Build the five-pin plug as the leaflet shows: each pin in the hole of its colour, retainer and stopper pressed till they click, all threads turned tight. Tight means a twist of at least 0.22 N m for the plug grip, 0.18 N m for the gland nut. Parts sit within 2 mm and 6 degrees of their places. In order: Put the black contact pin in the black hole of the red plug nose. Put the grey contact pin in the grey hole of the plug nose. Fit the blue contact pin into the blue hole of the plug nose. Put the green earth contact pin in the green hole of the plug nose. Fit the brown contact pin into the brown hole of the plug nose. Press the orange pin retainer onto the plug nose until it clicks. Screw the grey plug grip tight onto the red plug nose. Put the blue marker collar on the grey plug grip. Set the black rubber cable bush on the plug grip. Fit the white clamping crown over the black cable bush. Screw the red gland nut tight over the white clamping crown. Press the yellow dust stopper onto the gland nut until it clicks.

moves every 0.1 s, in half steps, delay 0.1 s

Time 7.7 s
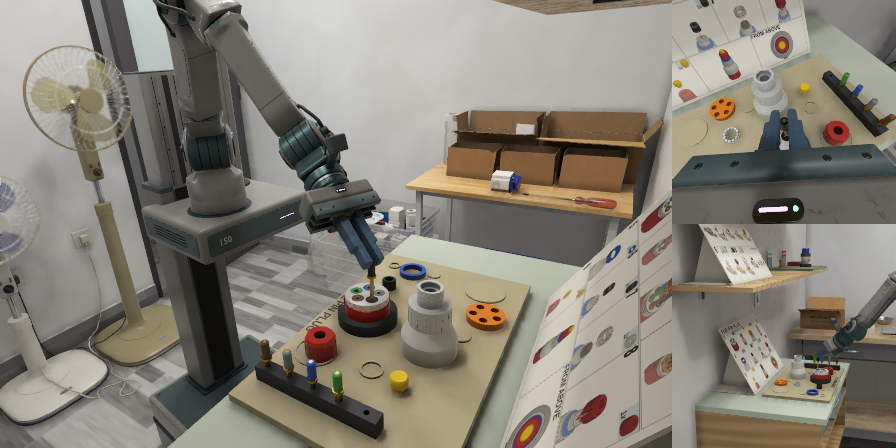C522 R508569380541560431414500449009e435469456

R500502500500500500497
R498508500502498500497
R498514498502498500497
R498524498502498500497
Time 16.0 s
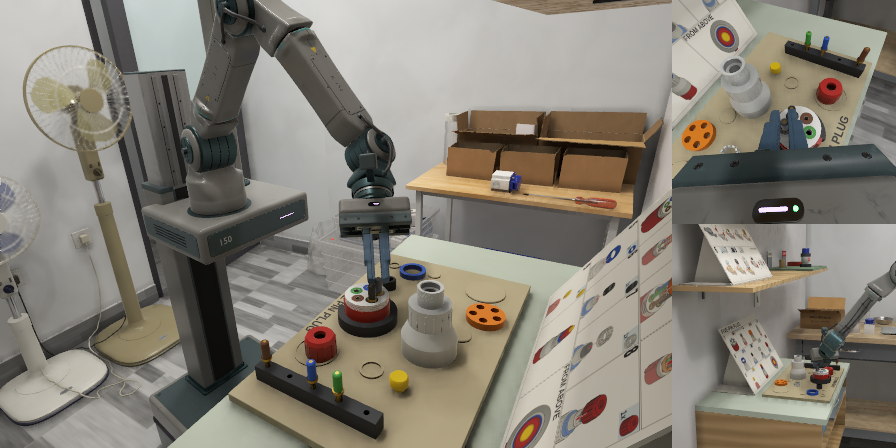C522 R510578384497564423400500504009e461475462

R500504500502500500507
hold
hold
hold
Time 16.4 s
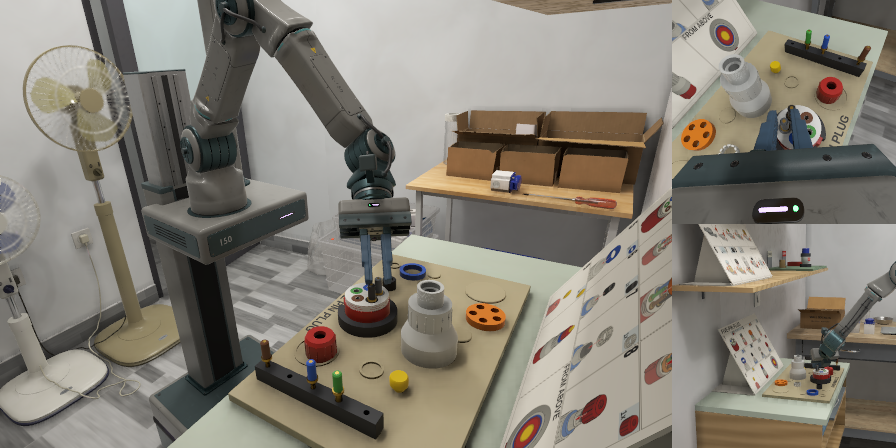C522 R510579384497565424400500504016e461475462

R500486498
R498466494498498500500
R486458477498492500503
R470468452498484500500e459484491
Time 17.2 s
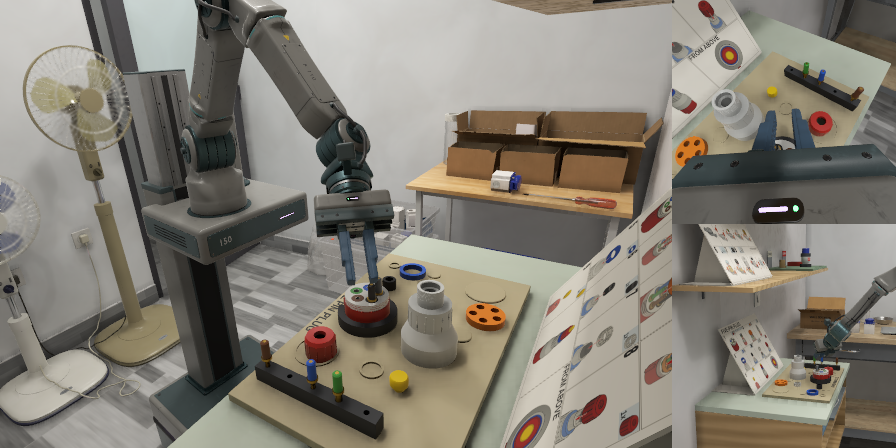C522 R503571371509563423401500489019e451472459

R451506415498474500500
R454508417498474498500
R460510427498476498504
R463516437498480498500
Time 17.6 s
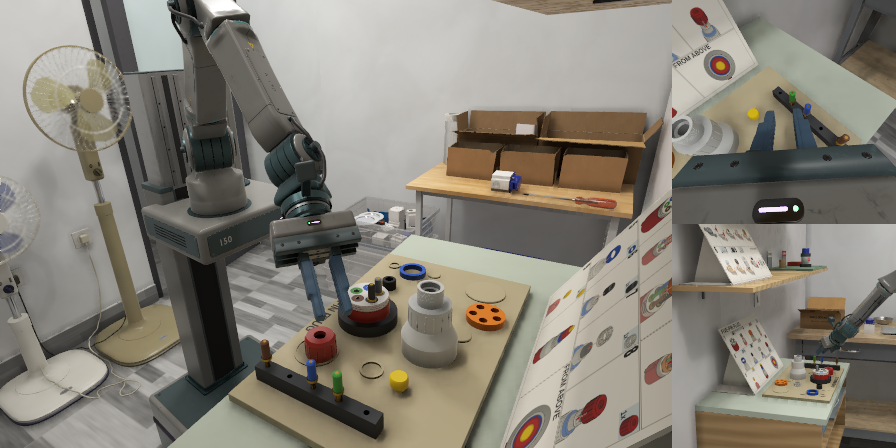C522 R494573356521563425404500473022e442475450

R477518458498486500500
R488512479498492500500
R500506494
hold
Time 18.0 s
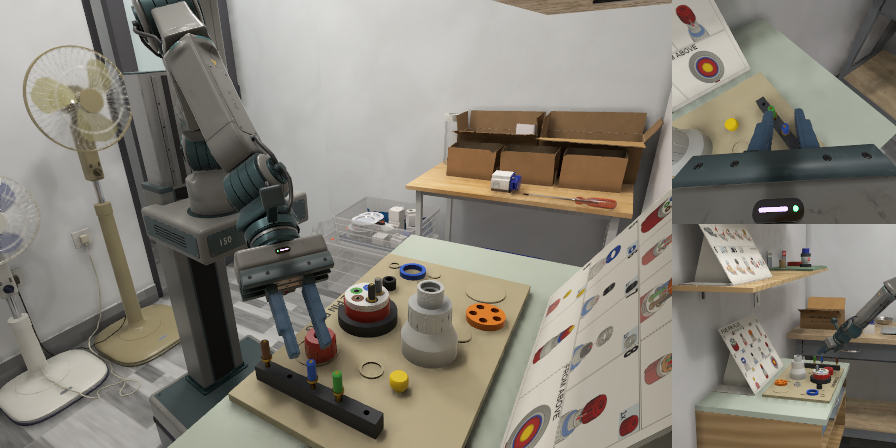C522 R488576344531562428408501461026e431480441

hold
hold
R500512502
R500526500
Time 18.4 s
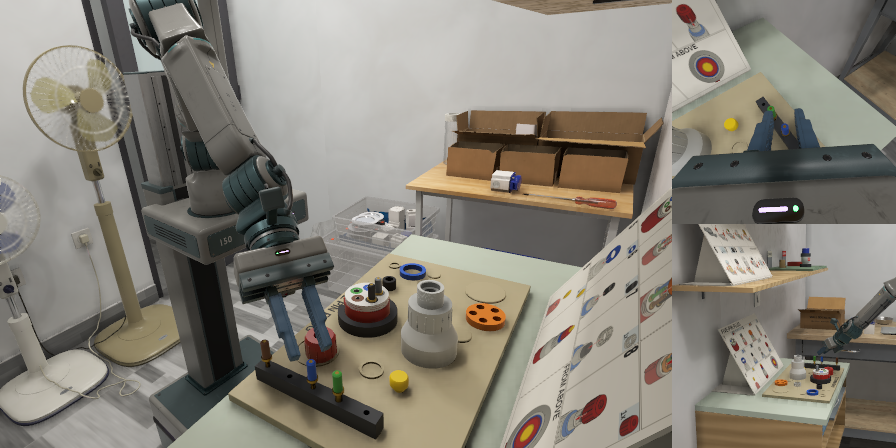C522 R488576344531561428408500461026e431481440

R500530500
R500520500
hold
R500502500
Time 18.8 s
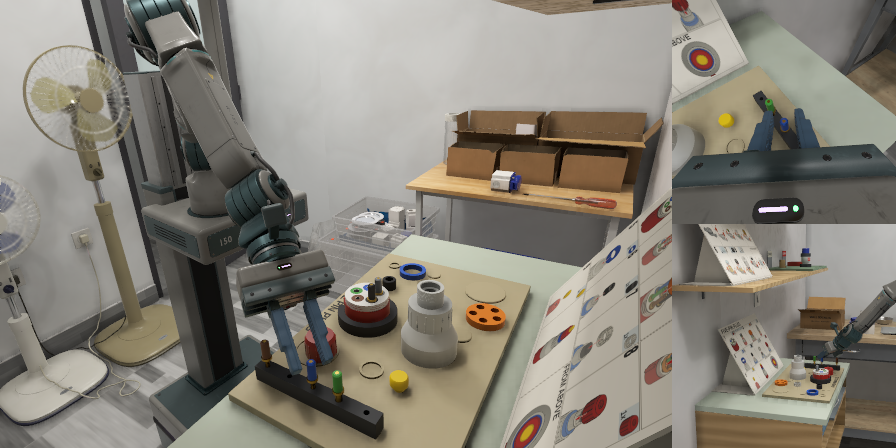C522 R488581344531561428408501461026e430484438

hold
R500500500502500500481
hold
R502500500500500500500
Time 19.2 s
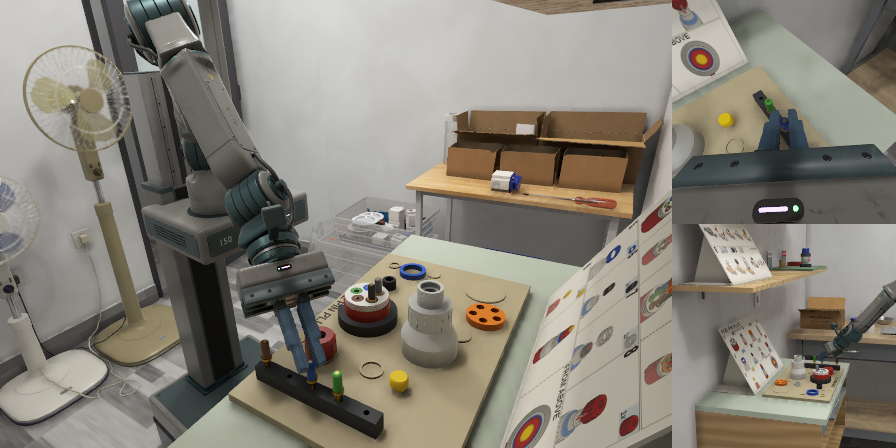C522 R488582344531562428408501461010e430484437

hold
R500500500500500500497
R500500500500500500497
R500500500500500500497
R500500500500500500497
R500500500500500500497
R500486500500500500497
R500464500500500500497
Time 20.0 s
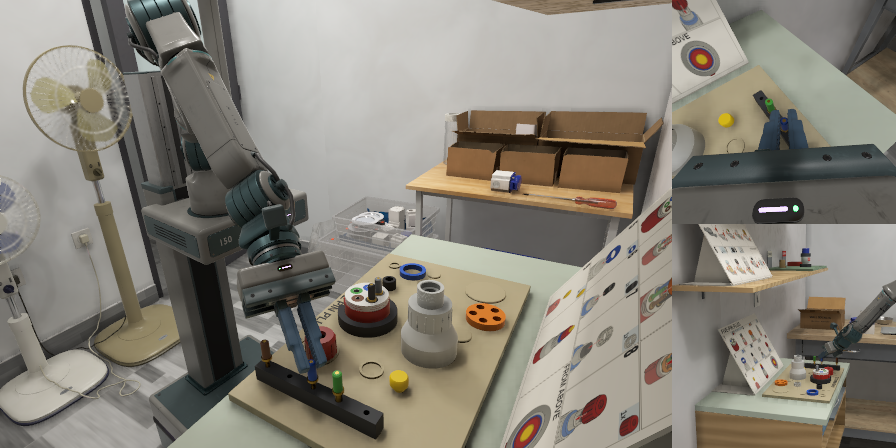C522 R488582344531562428408501461009e430484437

R505446514
R515440537500498500500
R527444560500498500497
R534454578500496500497
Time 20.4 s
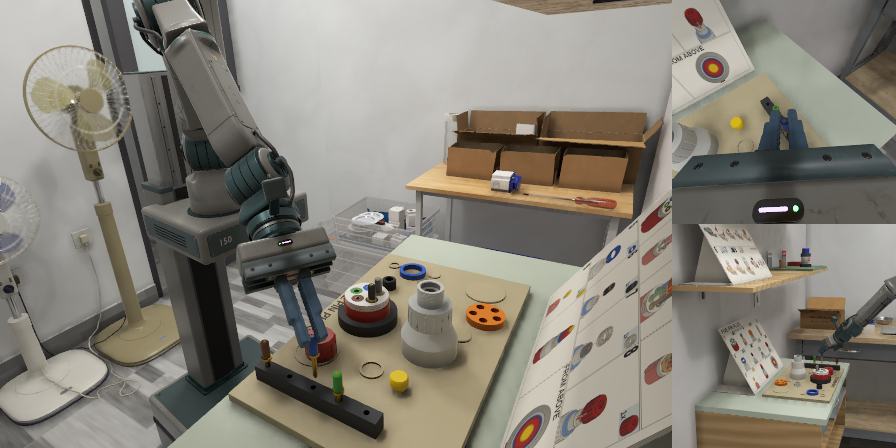C522 R489574346532562428408501460009e432478444

R539462587500496500497
R539466591500496500497
R541468593500496500497
R541470593500496500497
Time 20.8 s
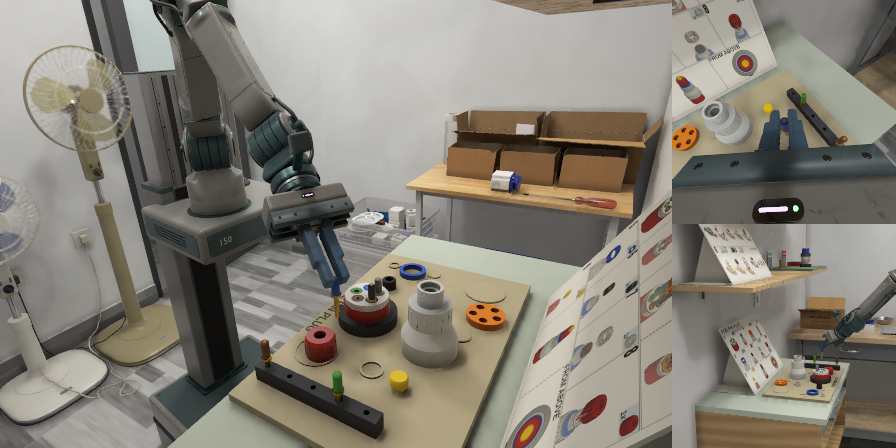C522 R497564364534562429409501458009e435468457

R539480589500496500497
R536500583500496500497
R531524566500496500497
R521548541500498500497
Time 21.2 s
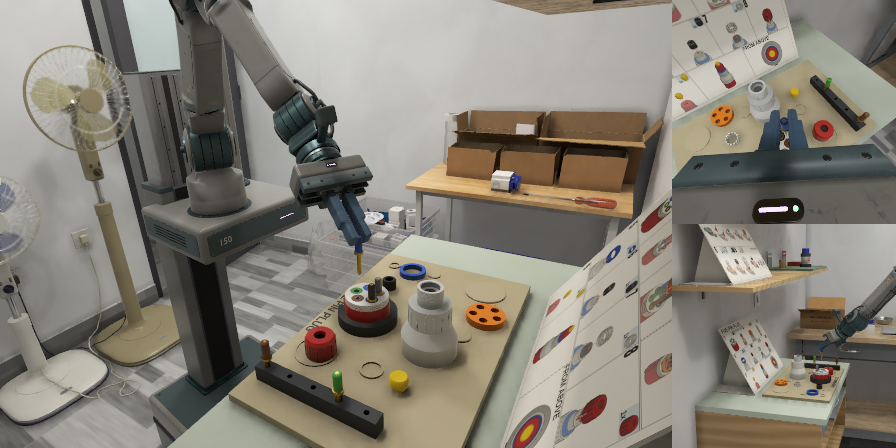C522 R504560381536561429411501455009e437462468

R509550519502500500497
R503532508502500500497
R500510502500500500497
R498502500500500500497
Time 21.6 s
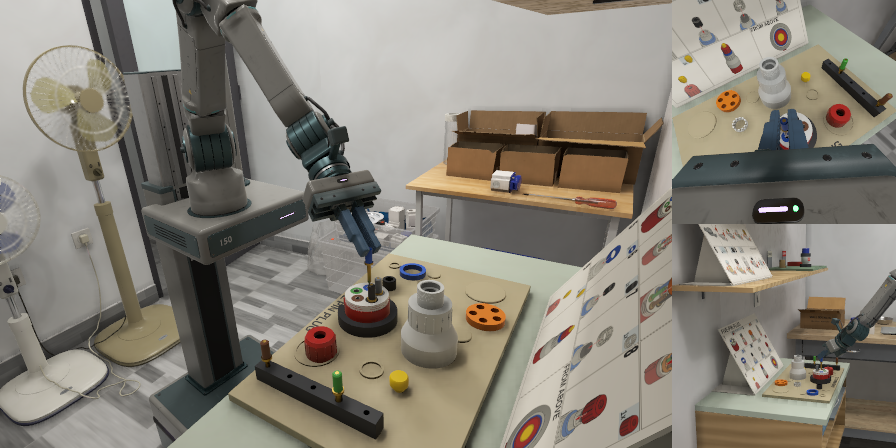C522 R508568389536562430411501454009e440465464

R500500498500500500497
R500500500500498500497
R500500500500498500497
R500500500500500500497
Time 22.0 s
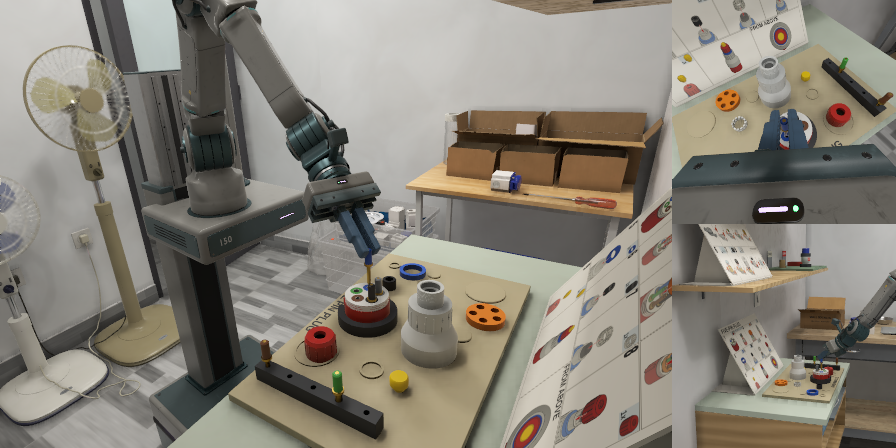C522 R508568389537562430411501454009e440465464

R500502500500502500497
R500506502498502500497
R498512502496502500497
R500518500498500500497
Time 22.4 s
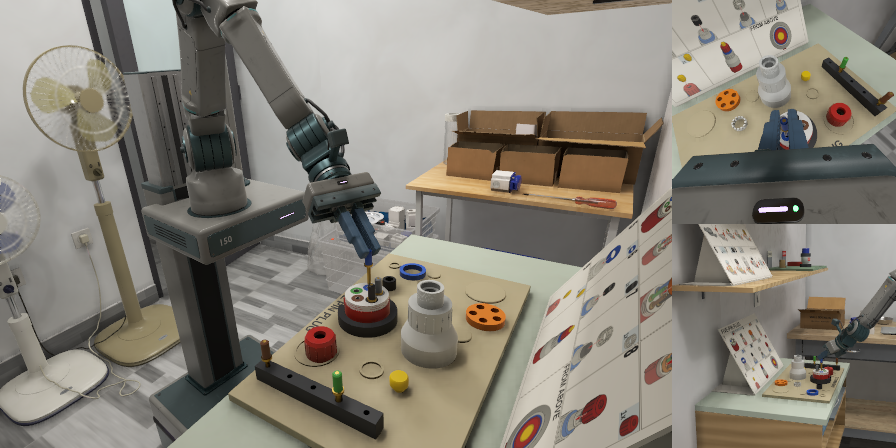C522 R508569389536561430411501455009e440465464

R500522500500500500497
R500528500
R500532500
R500532500500500500497
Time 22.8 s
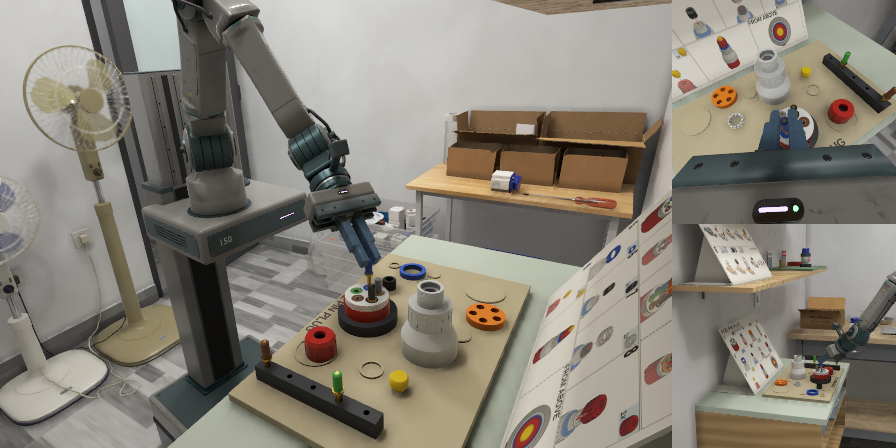C522 R508573389536561429411500455009e441468460

R500524500500500500497
R500514500500500500497
R500506500500500500497
hold
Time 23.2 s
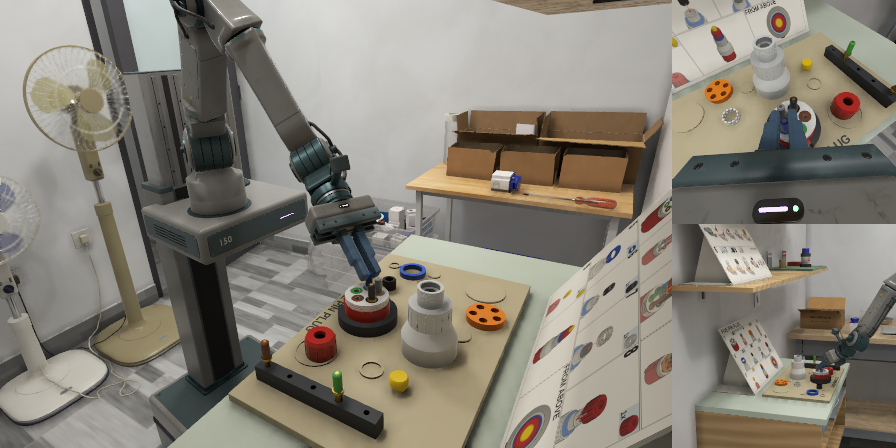C522 R508578389536561429411500455009e442471456

hold
R500502500500500500510
R500502500500500500507
hold
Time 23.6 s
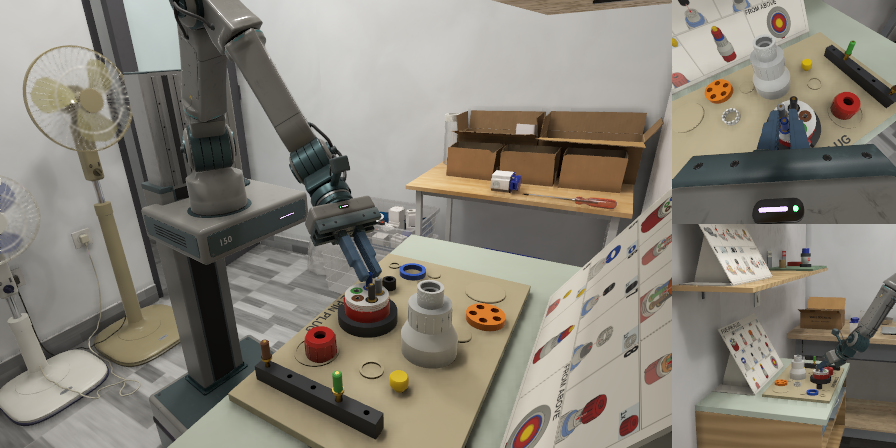C522 R508579389536560429411500455018e442471456

hold
R500484500
R500460498
R494446478502506502500
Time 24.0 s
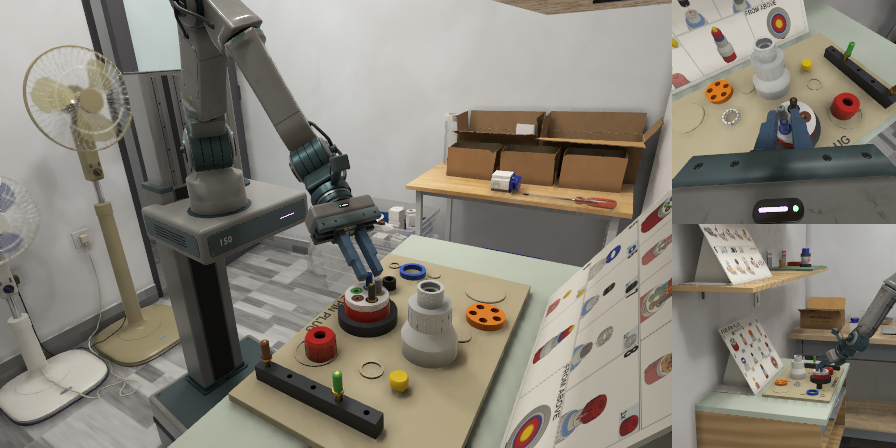C522 R508577389536560429411500455016e442470457

R486448447504514504500
R480466415508522503504
R474490400510528503500
R472508394510530503500
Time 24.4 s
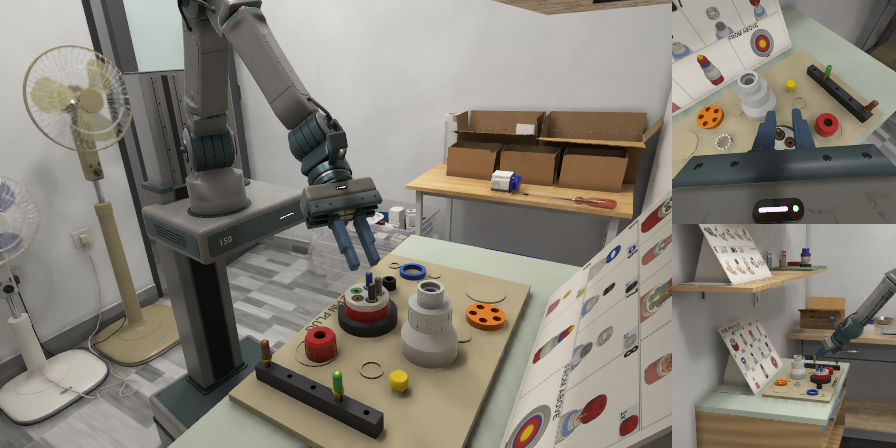C522 R505568376527564428406500465020e443467462

R472516392510530503500e531542454
R472516392510530501504e513550437
R470518392510530501500
R472522402510526501500
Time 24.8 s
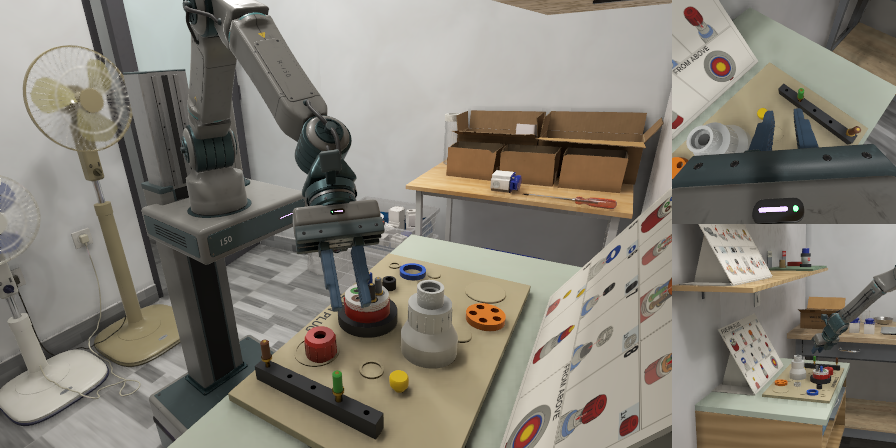C522 R499571354510570429401500486024e449475453

R476526418508522499500
R484524443504516500500
R492514473502508500500
R500506494
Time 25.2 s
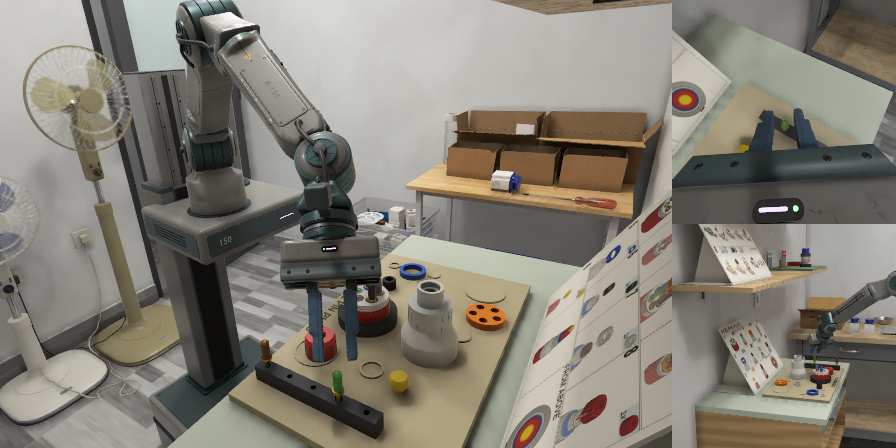C522 R494576340501573432400500499024e448487441

hold
R500500500
hold
hold
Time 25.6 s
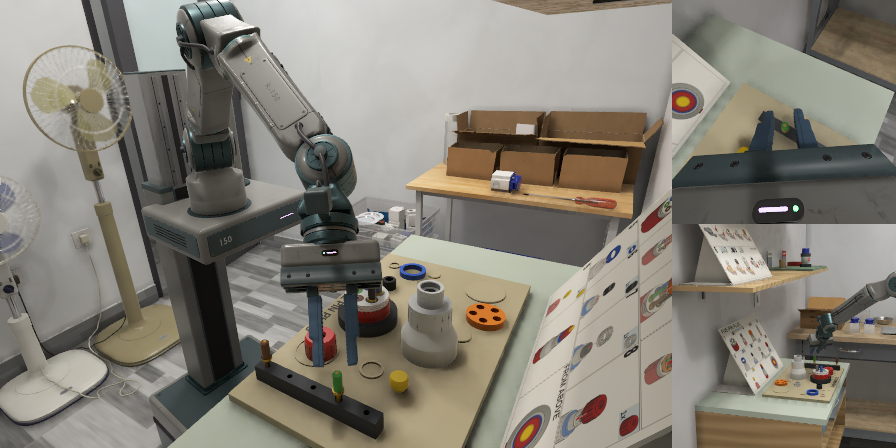C522 R494577339500574432400500500024e449488440

R500514500
R500526500
R502530500
R502520500
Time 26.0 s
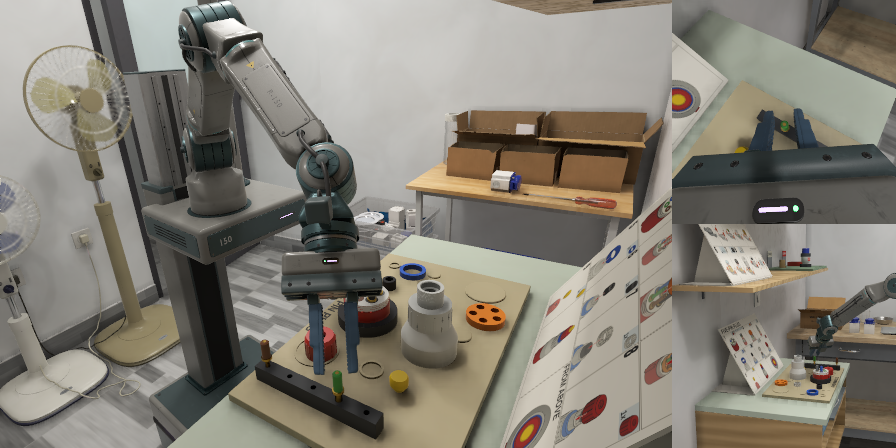C522 R494580339500574432400500500024e449489439

R500510502
hold
hold
R500500500500500500483
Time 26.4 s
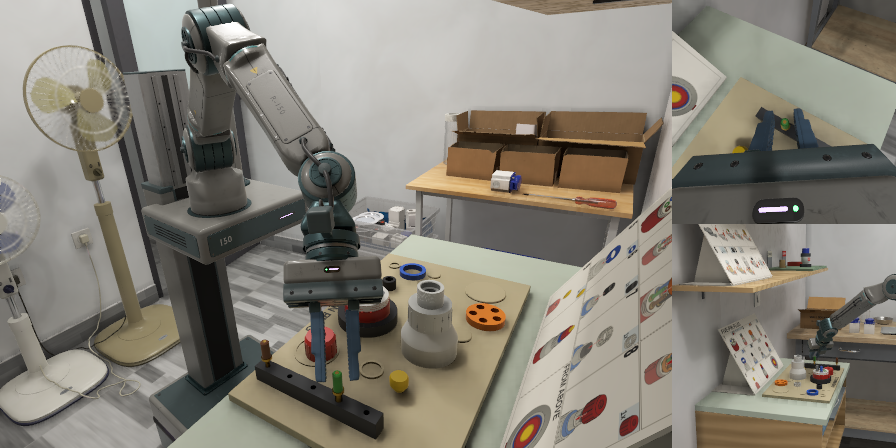C522 R494582339500574432400500500024e451490439

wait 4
R498500500500500500497
R498500500500500500497
R500500500500500500497
R500500500500500500497
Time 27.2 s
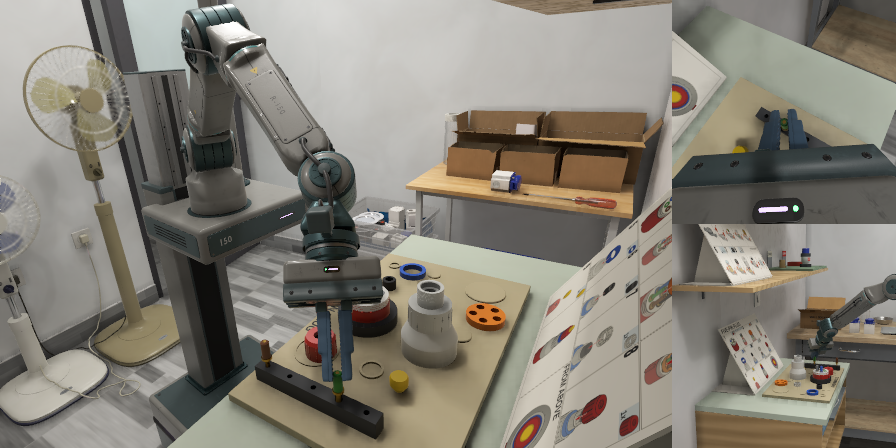C522 R494582339500574432400501500009e451490439

R500496500
R500474500
R500452504500502500500
R503444534500512500500
R507450566500524500500
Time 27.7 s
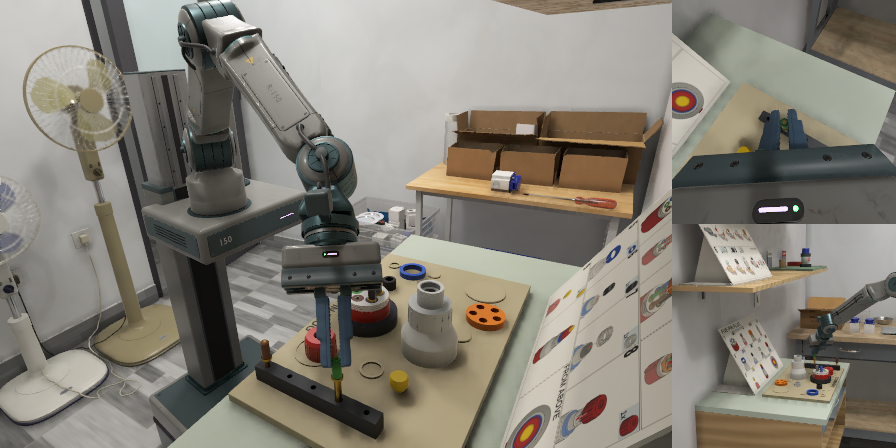C522 R494577339500574432400501501009e449488440

R513464591500532500500
R514478601500536502500
R514488605500538502500
R514490607500540500500
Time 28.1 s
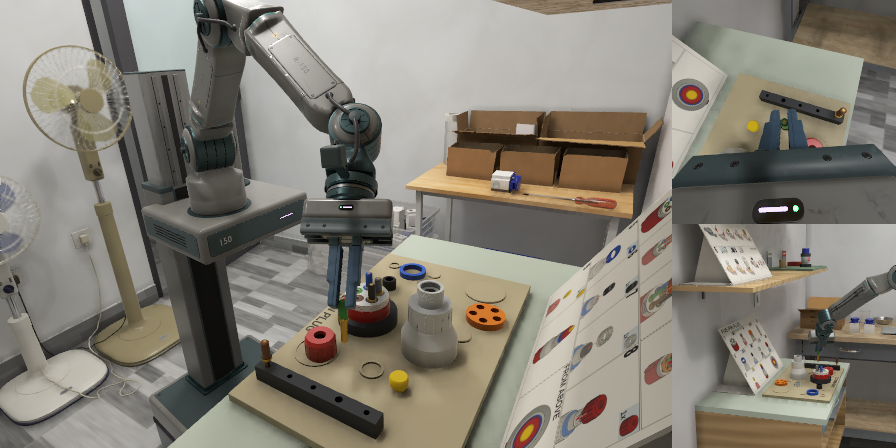C522 R496569355487573433402500520009e454480451

R512490607500540500500
R510492604502538500500e523490534
R511500591502534500500e522496524
R510508575502528500500e521502516
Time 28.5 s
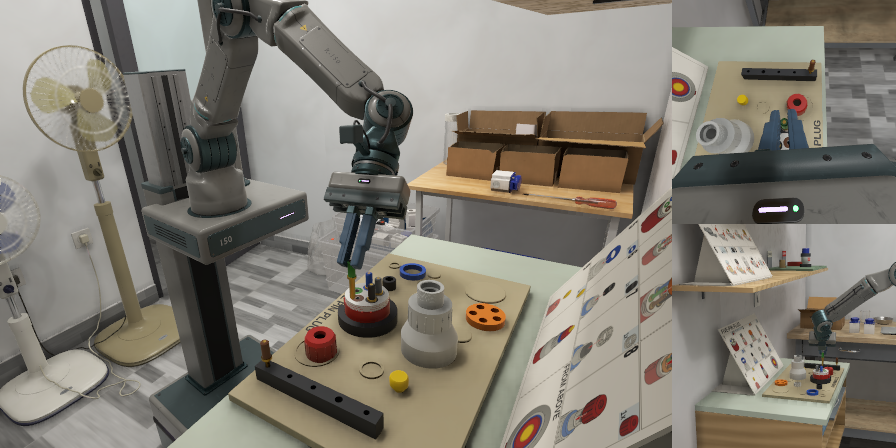C522 R500567379468573440412500548009e460476460

R505510546500518502500
R501508518
R500506502
R500502500
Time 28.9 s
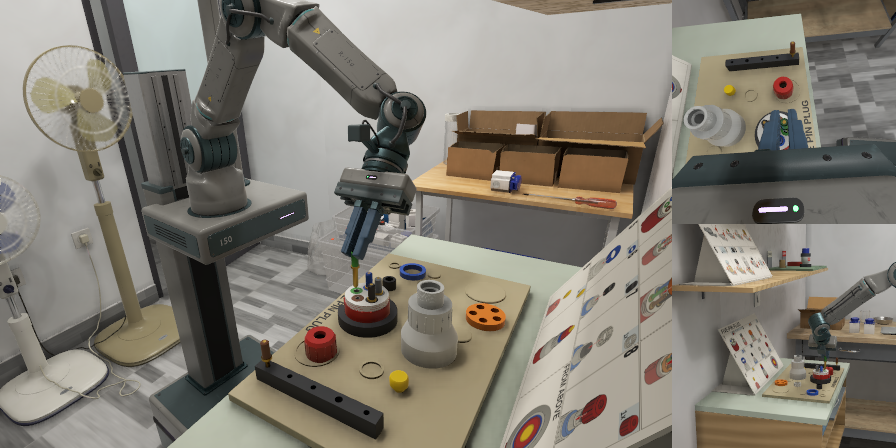C522 R501569387461573444418500557009e463476462

hold
hold
R500506500500498498500
R502516500
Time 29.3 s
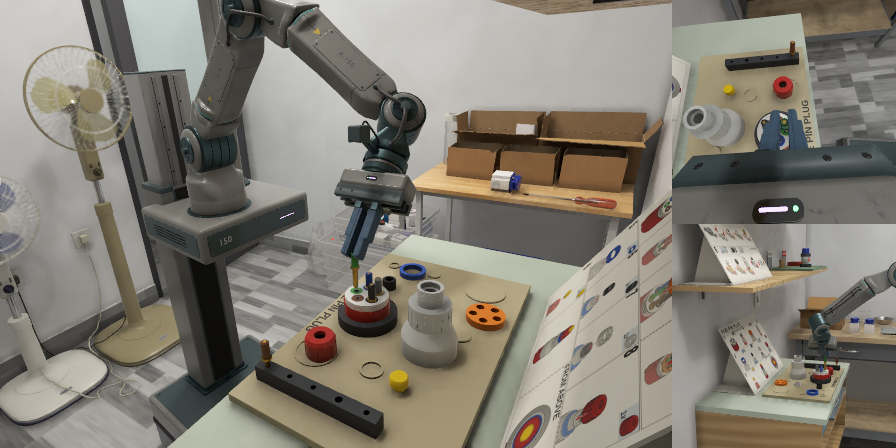C522 R501569387461573444418499557009e463477462

R500526500500498498500
R500534500
R500536500
R500536500
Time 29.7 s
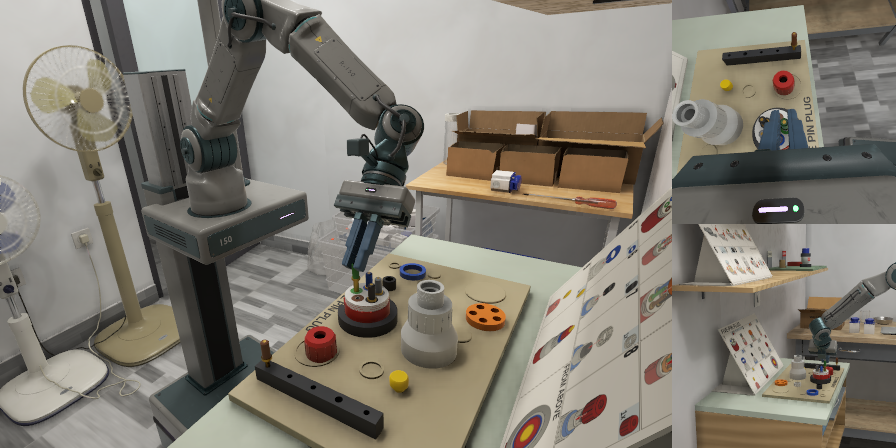C522 R501574387462574444417501556009e464478461

R500526500
hold
hold
R500500500500500500507
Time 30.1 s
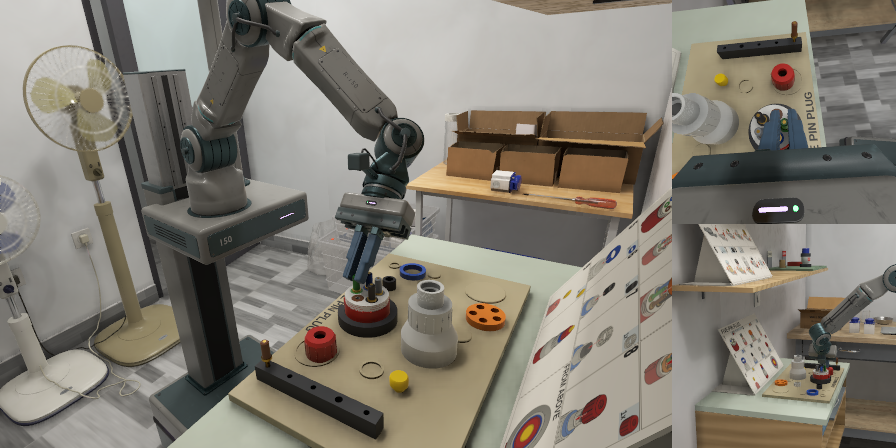C522 R501579387463574444417501556009e466480460

hold
R500496498
R498476498
R494454494500496500500
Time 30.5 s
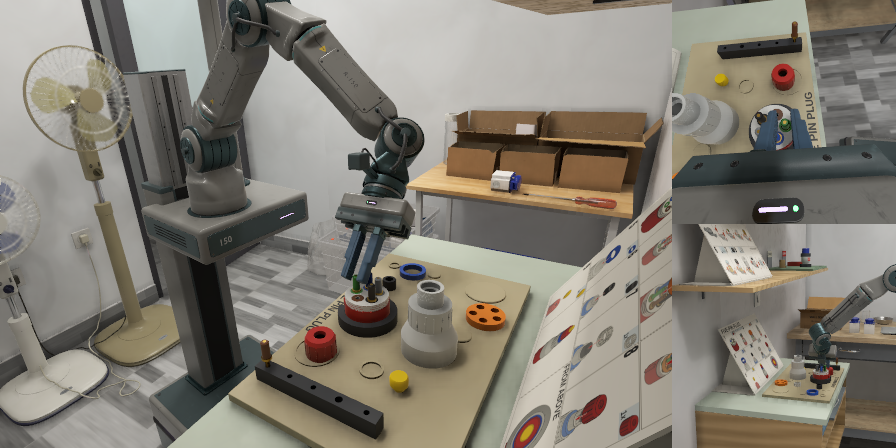C522 R501578387462574444417500556016e466480460

R478446476498486502500
R460454453494476502504
R445478436492470505500
R441498432492466505506
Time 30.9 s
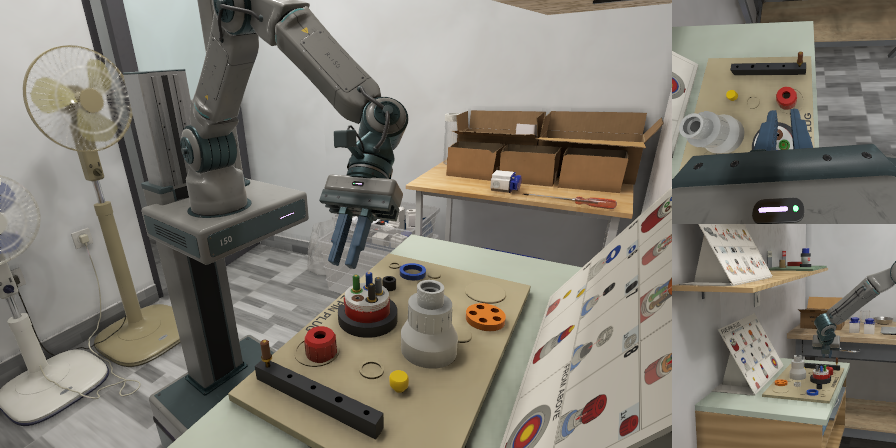C522 R495569380469572438411501546020e460475462

R439510430492464503500
R438512428492464503500
R439516430492464503500
R443518432492464503504e466502475
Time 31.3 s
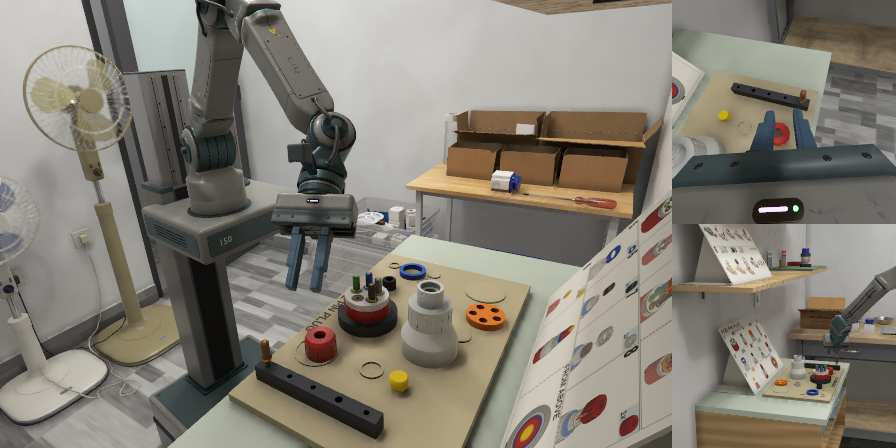C522 R482571366484567428402500522022e452471461

R449522440492468501500
R456526451494474500500
R476522472496484500500
R491512491
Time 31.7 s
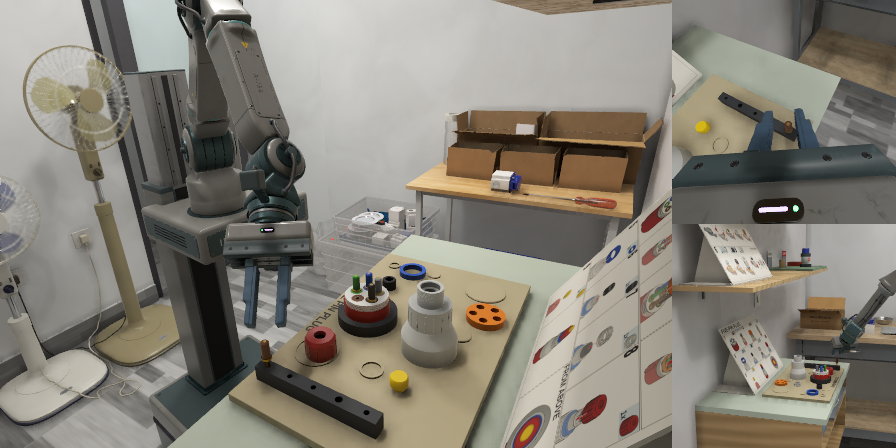C522 R473575356498564423400500503026e446473455

hold
R502500500500500500500
R500500498
hold
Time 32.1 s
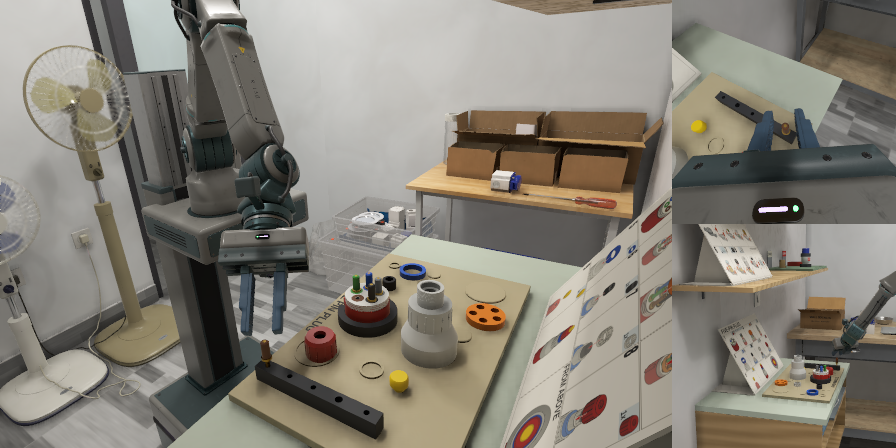C522 R472576354500564423400500500026e445474453

R500500500
R500514500
R500526500
R500528500
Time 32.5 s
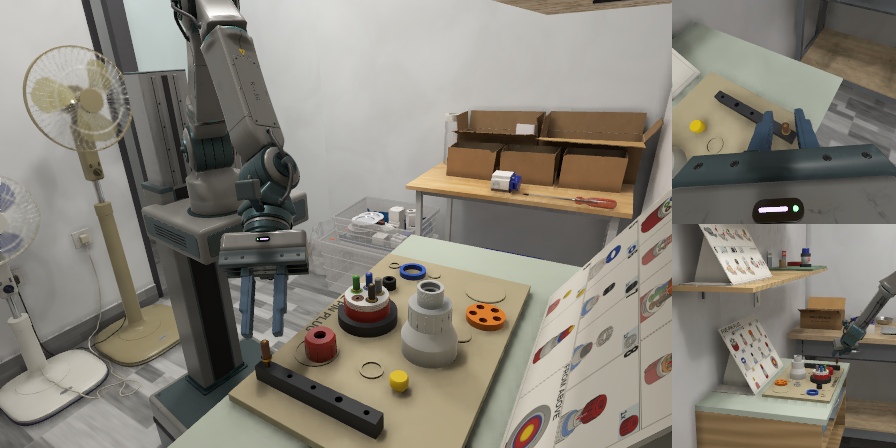C522 R472578354500564423400500500026e445474453

R500520500
hold
hold
hold
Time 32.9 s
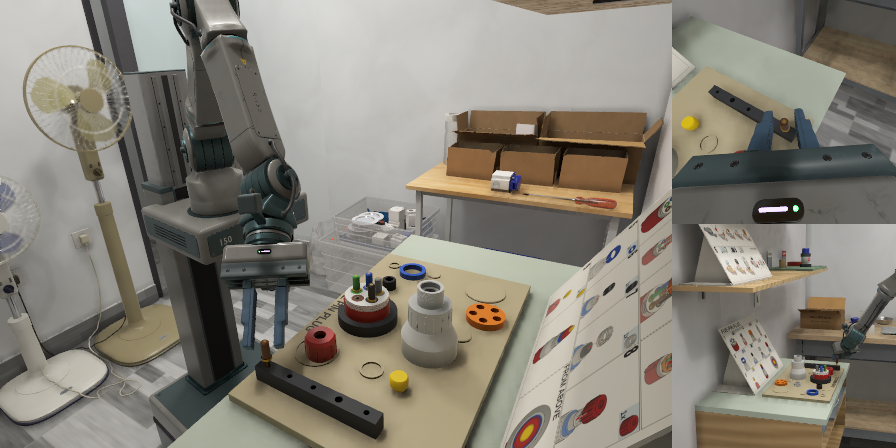C522 R472582354500564423400500500026e445476450

R500500500500500500481
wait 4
R500500500500500500497
R500500500500500500497
R500500500500500500497
R500500500500500500497
R500486500500500500497
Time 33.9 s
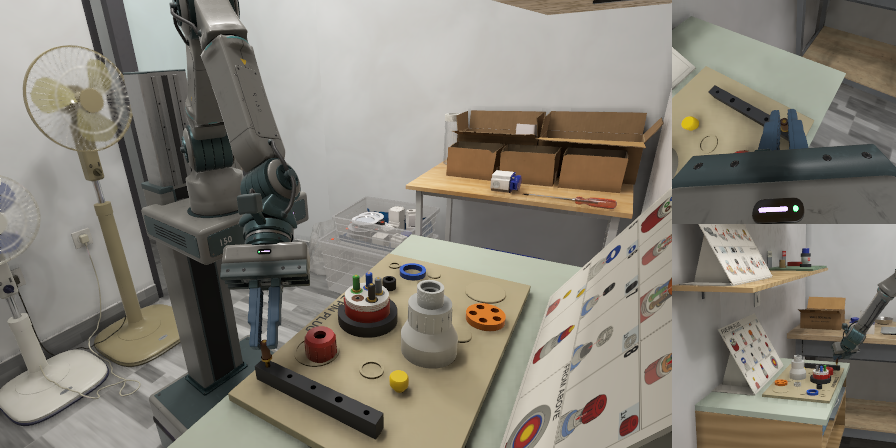C522 R472582354500564423400500500009e445476450

R500460502500500500497
R513444513500492500497
R535446533500478500497
R554460548500468500497
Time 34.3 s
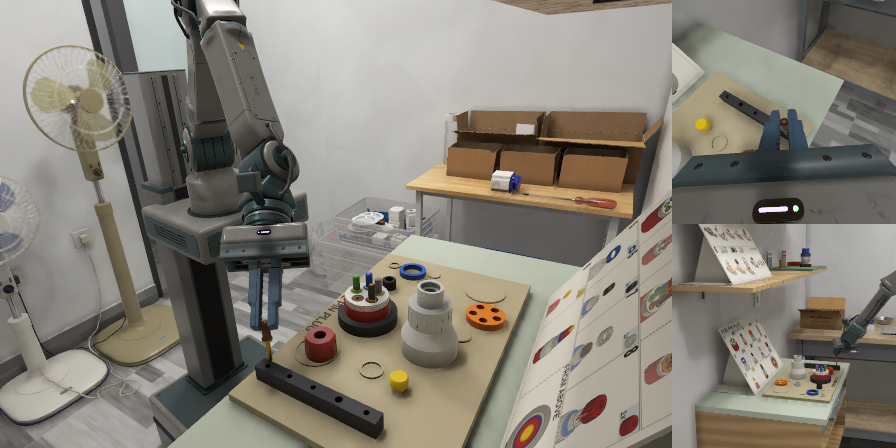C522 R474574356503564423400500497009e444473454

R562472555500462500500
R565482557500460500500
R565488557500460500500
R567490559500460500500
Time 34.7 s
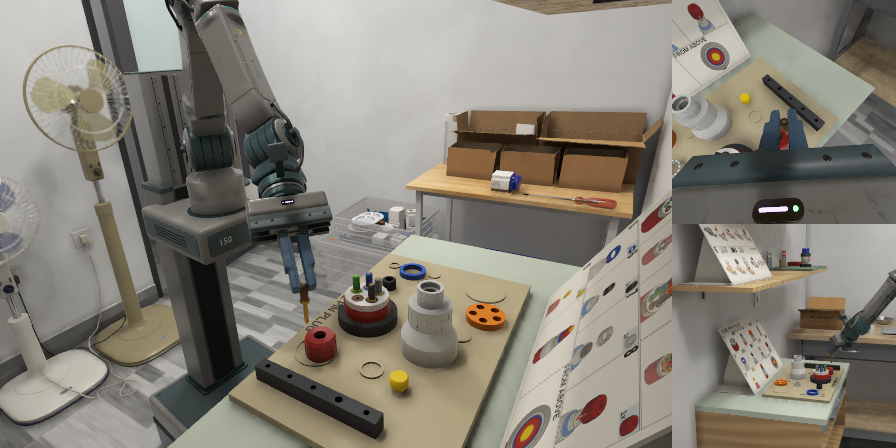C522 R487568367523564427405500470009e439467460

R567490559500460500500
R560494554500464500500e461498489
R552504546502468500500e460506475
R539508533502476498500e468510472
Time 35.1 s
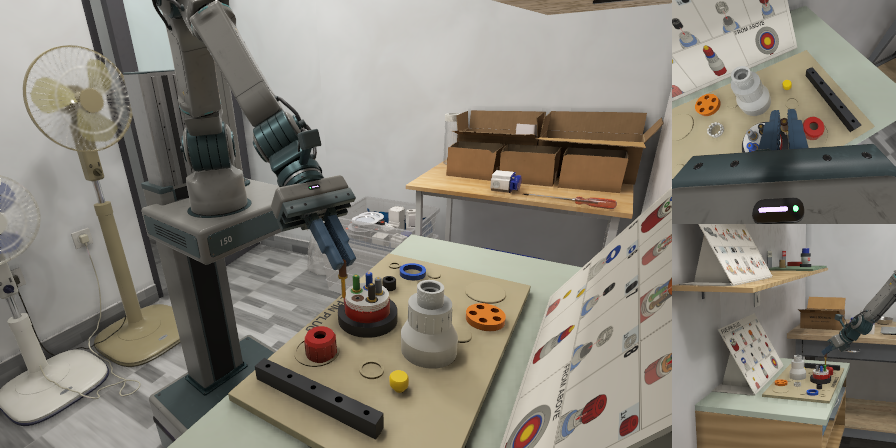C522 R498567377540564434414500449009e432465461

R521508516e480510479
R506506506500496500500e489508487
Re496504494
hold
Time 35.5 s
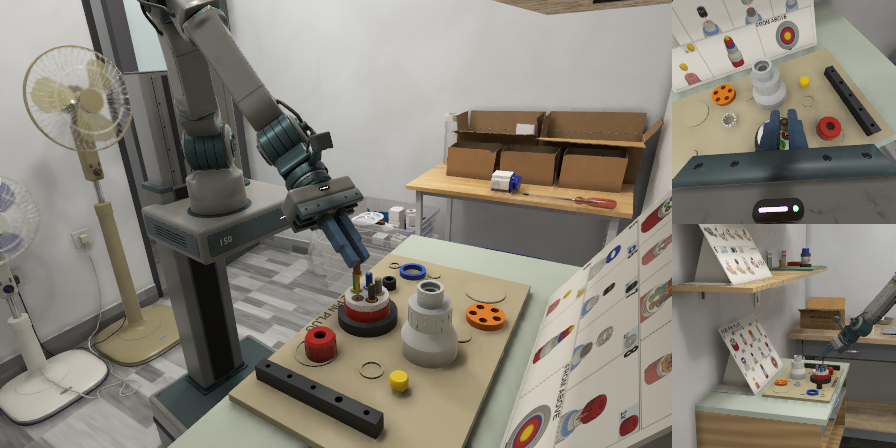C522 R504568382547564439420501440009e428467456

hold
hold
R500508500
R500516502500498500500
R500526502e486520471
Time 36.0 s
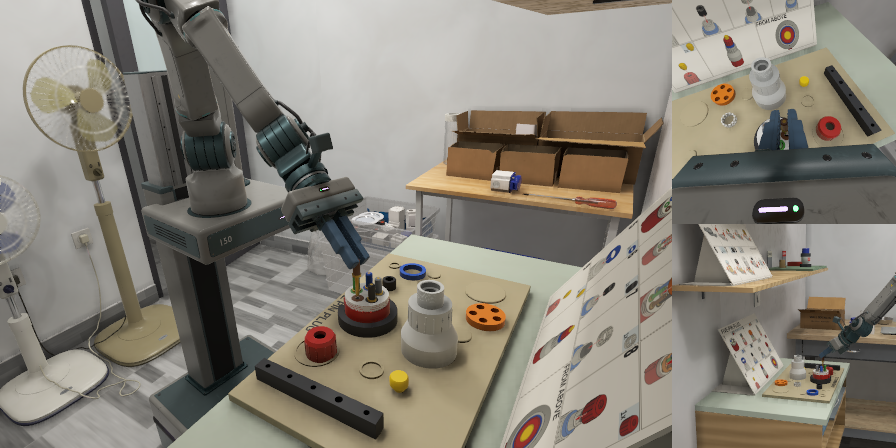C522 R504569382547564439420501439009e428467456

R500534500e481526461
R498540498e483532457
R500538500e489528461
R500524500e494518476
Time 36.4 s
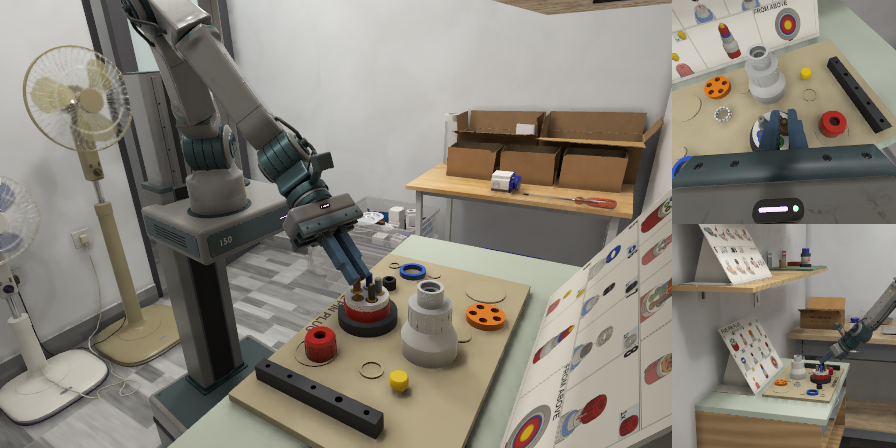C522 R503576382547564440421501439009e425472449

R500510500e497508490
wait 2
R500502500
hold
R500502500502500500507
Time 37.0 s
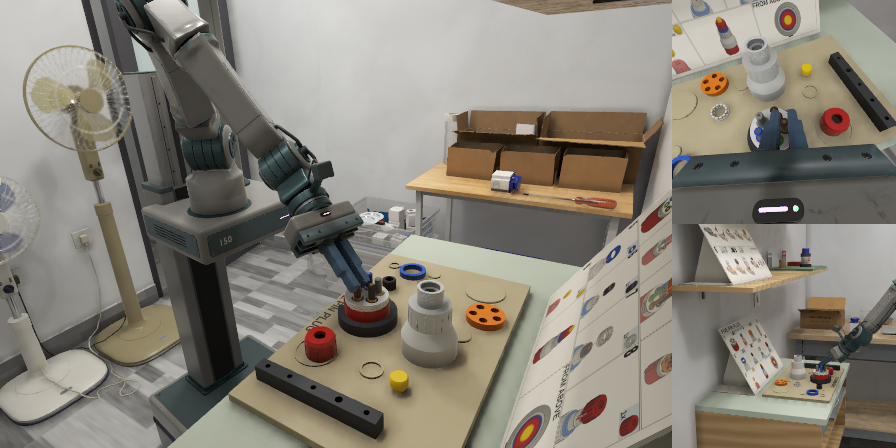C522 R504578382548564439421501439009e424475446

hold
hold
hold
R500496500
R502476500498500500500
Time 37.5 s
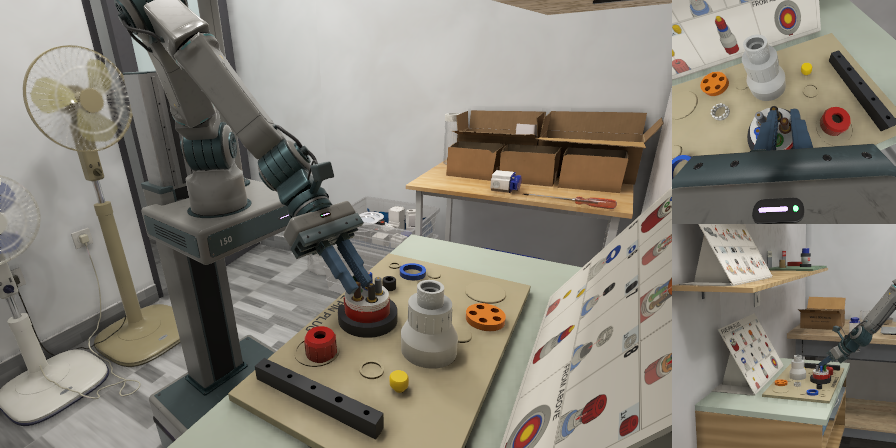C522 R504578382548564440421502439016e424475446

R508454499498500500510
R532446502498496500500
R560456501498494500513
R586480499498492498500
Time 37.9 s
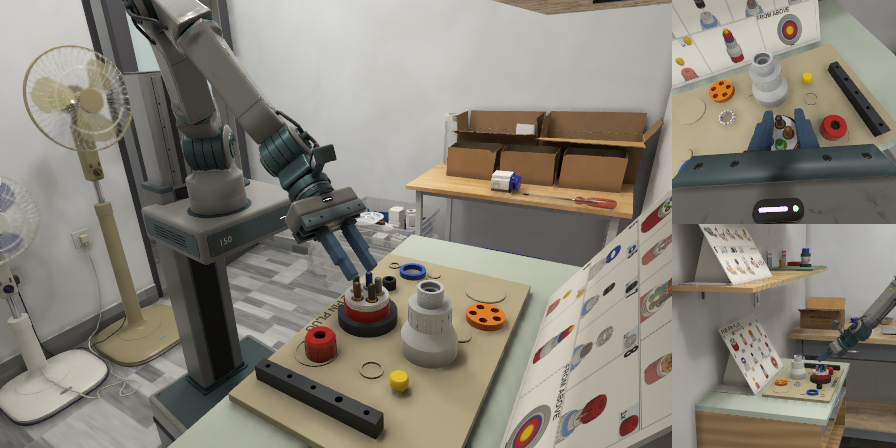C522 R505572382548564439421501439026e426471451

R598502499498492498513
R600516498498490498500
R602520500498490498512
R600522502498490496500
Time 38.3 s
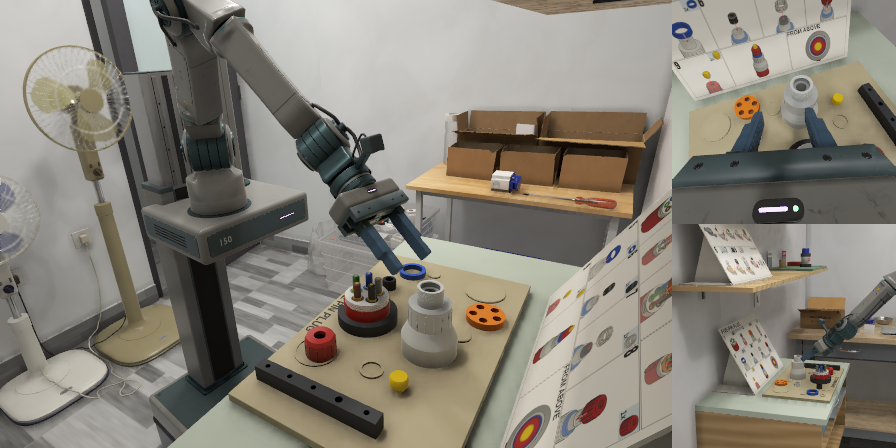C522 R525570381552563442425501434052e438474450

R596528501498492496508
R584542500498492498500
R568554499
R544560501500496498500
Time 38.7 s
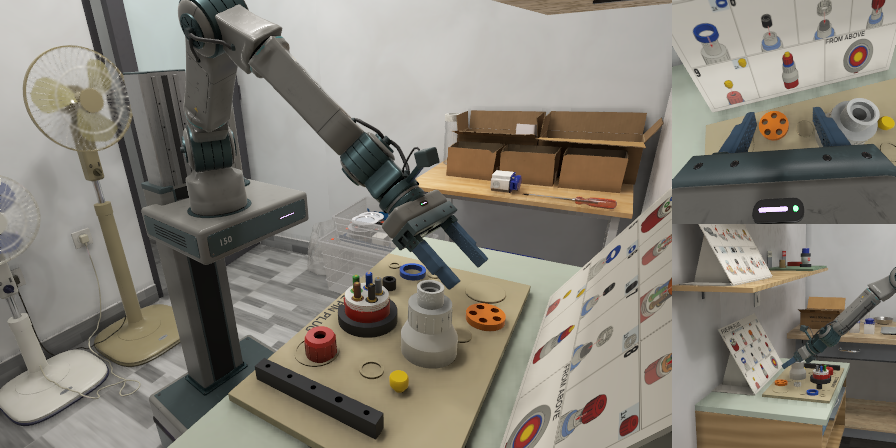C522 R544576381557561445430501429072e451484445

R524558500
R508542499
R502520500498498500503
R500504502
